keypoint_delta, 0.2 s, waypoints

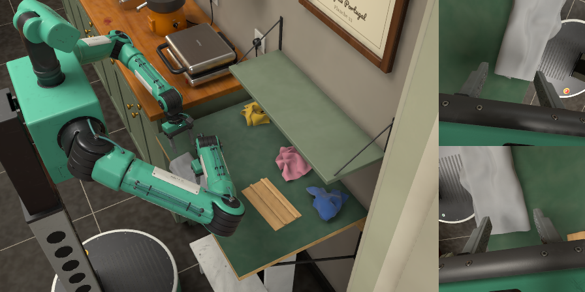R -120 1434 1204, -8 98 16, 89 0 45, 64. L -216 1420 1360, 15 96 -22, -82 0 -57, 70. Base. Camera 1504, -4 72 69, 100 5 0

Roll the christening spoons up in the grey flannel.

R507509487483496506503496516 L511517497486499503504500491 B500500500
